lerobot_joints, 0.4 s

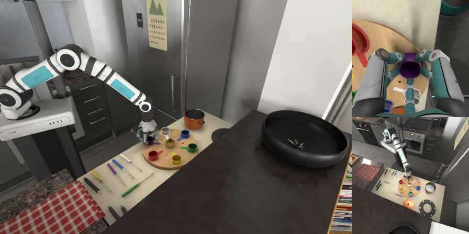R joints -68 55 81 0 44 -73, 292 581 46, 0 0 -100, -77 63 1, 51, tips 0 -33 146, 31 -10 146, 20 27 146, -20 27 146, -32 -10 146. Torso joints 722. Base. Camera 1165 297 809, -73 40 -55, 47 88 0
{"j1.pos": -68.1, "j2.pos": 54.9, "j3.pos": 80.6, "j4.pos": 0.5, "j5.pos": 44.3, "j6.pos": -72.9, "grip.pos": 32, "thumb_x.pos": 0.0, "thumb_y.pos": -33.5, "thumb_z.pos": 145.8, "index_x.pos": 30.6, "index_y.pos": -10.3, "index_z.pos": 145.6, "middle_x.pos": 19.5, "middle_y.pos": 26.7, "middle_z.pos": 146.2, "ring_x.pos": -20.3, "ring_y.pos": 27.0, "ring_z.pos": 146.2, "little_x.pos": -32.1, "little_y.pos": -10.5, "little_z.pos": 146.0, "t1.pos": 722.4, "forward.pos": 0.0, "left.pos": 0.0, "turn_left.pos": 0.0}

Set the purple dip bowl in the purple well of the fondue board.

{"j1.pos": -68.0, "j2.pos": 54.8, "j3.pos": 80.2, "j4.pos": 0.8, "j5.pos": 45.1, "j6.pos": -73.2, "grip.pos": 42, "thumb_x.pos": 0.0, "thumb_y.pos": -42.3, "thumb_z.pos": 146.0, "index_x.pos": 39.5, "index_y.pos": -12.9, "index_z.pos": 145.7, "middle_x.pos": 24.8, "middle_y.pos": 33.7, "middle_z.pos": 146.3, "ring_x.pos": -25.1, "ring_y.pos": 34.0, "ring_z.pos": 146.3, "little_x.pos": -40.0, "little_y.pos": -13.1, "little_z.pos": 146.1, "t1.pos": 722.4, "forward.pos": 0.0, "left.pos": 0.1, "turn_left.pos": 0.0}
